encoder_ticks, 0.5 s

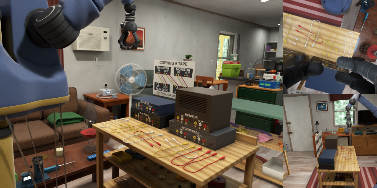R joints 138 24 -120 111 -68 38 82, 675 -73 1348, 0 0 -100, -1 100 0, 22, tips 0 -23 159, 15 21 160, -15 21 160. Torso joints 804. Base. Camera -413 -1041 1319, 77 61 -18, 62 -78 3
3619,2325,688,3308,1277,2477,2980,22,0,-23,159,15,21,160,-15,21,160,804,0,0,2048

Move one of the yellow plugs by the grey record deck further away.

3550,2369,631,3359,1334,2364,2942,22,0,-23,159,15,21,160,-15,21,160,804,0,0,2048
